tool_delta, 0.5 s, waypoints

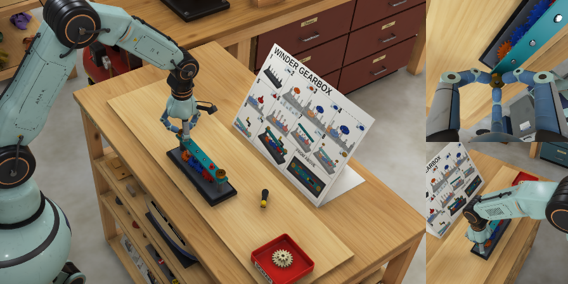R -68 1126 1208, -1 100 0, -72 0 -69, 22, tips 0 -18 132, 16 9 132, -17 10 132. Base. Camera 1222, 1 69 72, 100 -2 0

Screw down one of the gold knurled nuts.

R501500501500500443507t500496500i504502500m496503500 B500500500
